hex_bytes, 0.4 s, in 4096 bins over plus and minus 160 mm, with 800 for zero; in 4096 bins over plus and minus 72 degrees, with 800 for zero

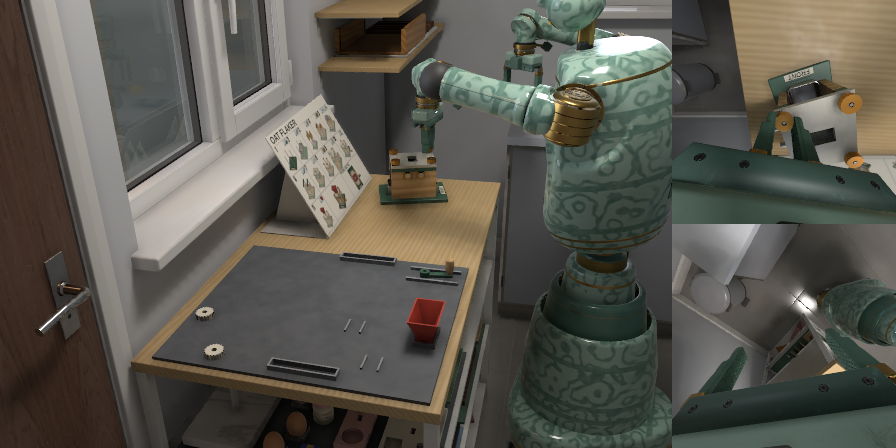R 564 563 2124, -1 100 0, 56 0 -83, 110. L 233 640 1848, 0 100 0, -52 0 -86, 22. Base. Camera 772, -2 43 90, 100 5 0

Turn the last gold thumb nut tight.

8008008008008008000008027F98007FF800B39FFF800800800
